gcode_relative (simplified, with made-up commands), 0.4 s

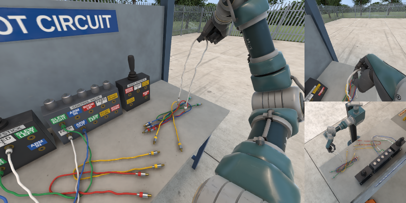R 394 -580 444, 61 0 -79, 1 -100 1, 0, tips 17 42 107, 19 51 108, 7 45 63, -10 43 56, -22 42 51. Base. Head -42 36. Camera 116 -65 536, 60 -54 -59, -67 -74 0

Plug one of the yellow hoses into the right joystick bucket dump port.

G91 G1 X-34.8 Y40.7 Z-5.2 A-0.1 B-4.4 C-0.3 S0.0
